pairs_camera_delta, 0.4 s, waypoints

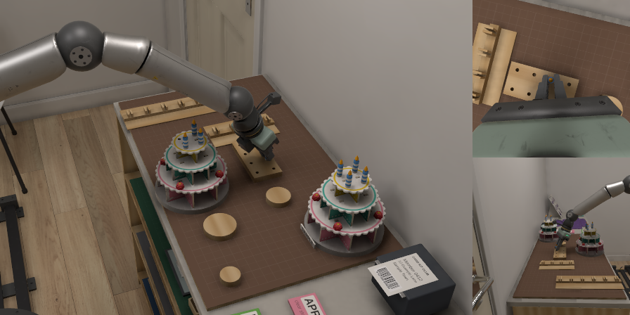R 78 -10 1565, 34 50 79, 66 47 -59, 11. Base. Camera 1004, 1 -79 -62

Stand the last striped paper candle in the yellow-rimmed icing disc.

position x=-5 y=-31 z=-30 rotation rx=+0.0 ry=-0.8 rz=-0.6 grip=-3 | base forward=+0 left=+0 turn_left=+0.0
